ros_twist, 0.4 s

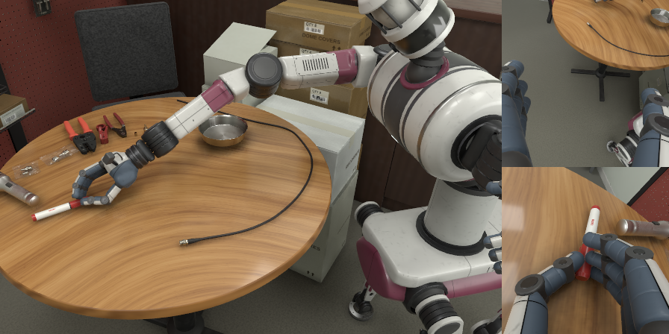R 1032 -125 776, 86 25 -44, 47 -73 50, 0, tips 0 -11 144, 23 7 146, 0 7 146, -23 10 147. L 369 406 1040, 69 -51 -52, -58 -81 2, 126, tips 0 76 145, 23 -74 147, 0 -74 147, -23 -74 147. Camera 829 780 1464, -19 -79 -58, -97 23 1

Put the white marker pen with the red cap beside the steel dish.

right_twist: {linear: {x: 0.013, y: 0.000, z: -0.001}, angular: {x: 0.00, y: -0.02, z: -0.15}}
right_gripper: {position: 0.000}
right_thumb: {thumb_x: 0.000, thumb_y: -0.007, thumb_z: 0.001}
right_index: {index_x: 0.000, index_y: 0.003, index_z: 0.000}
right_middle: {middle_x: 0.000, middle_y: 0.000, middle_z: 0.000}
right_ring: {ring_x: 0.000, ring_y: 0.000, ring_z: 0.000}
left_twist: {linear: {x: 0.000, y: 0.000, z: 0.000}, angular: {x: 0.00, y: 0.00, z: 0.00}}
left_gripper: {position: 0.126}
left_thumb: {thumb_x: 0.000, thumb_y: 0.000, thumb_z: 0.000}
left_index: {index_x: 0.000, index_y: 0.000, index_z: 0.000}
left_middle: {middle_x: 0.000, middle_y: 0.000, middle_z: 0.000}
left_ring: {ring_x: 0.000, ring_y: 0.000, ring_z: 0.000}
